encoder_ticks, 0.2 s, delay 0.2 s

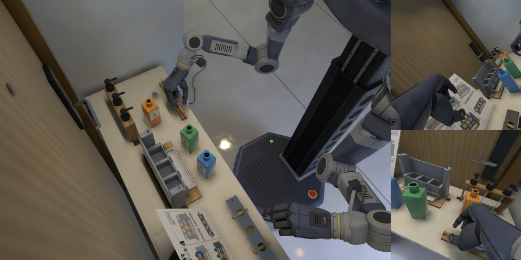R joints 83 11 -53 101 44 -81 -16, 435 -282 78, 0 41 -91, 100 0 0, 6, tips 15 31 124, 15 61 125, 6 44 74, -10 40 66, -22 39 59. L joints 20 18 29 112 67 -104 -54, 439 265 254, 44 -37 -82, -63 53 -57, 26, tips 15 -19 124, 15 -75 125, 6 -43 74, -10 -41 66, -21 -39 60. Torso joints 629. Base. Camera 707 345 1058, -23 -44 -87, -87 49 -1
2988,2169,1442,3200,2548,1122,1863,6,15,31,124,15,61,125,6,44,74,-10,40,66,-22,39,59,2275,2257,2374,3324,2811,865,1430,26,15,-19,124,15,-75,125,6,-43,74,-10,-41,66,-21,-39,60,629,0,0,2048

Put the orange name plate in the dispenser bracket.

2993,2162,1444,3191,2546,1127,1848,7,15,31,124,15,62,125,6,44,74,-10,40,66,-21,39,60,2275,2257,2374,3326,2811,864,1431,26,15,-18,124,14,-76,125,6,-43,75,-10,-41,66,-21,-39,60,629,0,0,2048
